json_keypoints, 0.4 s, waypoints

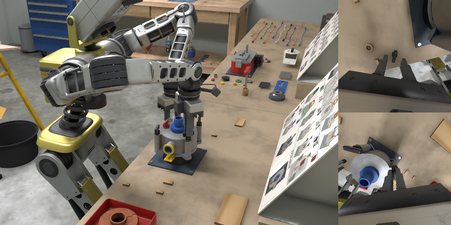R 425 -109 149, 0 0 -100, 63 -78 0, 9. L 307 110 51, 0 0 -100, -58 -81 0, 36. Base. Camera 666 -1103 728, -26 85 -45, 96 29 0
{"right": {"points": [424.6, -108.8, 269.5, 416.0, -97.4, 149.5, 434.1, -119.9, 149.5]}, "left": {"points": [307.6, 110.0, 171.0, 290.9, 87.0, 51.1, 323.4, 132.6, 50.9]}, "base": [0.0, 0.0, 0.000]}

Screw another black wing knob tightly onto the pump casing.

{"right": {"points": [424.5, -108.4, 267.5, 425.6, -98.7, 147.5, 424.3, -118.6, 147.5]}, "left": {"points": [307.3, 110.6, 147.0, 290.7, 87.5, 27.1, 323.2, 133.1, 26.9]}, "base": [-0.1, 0.0, 0.000]}
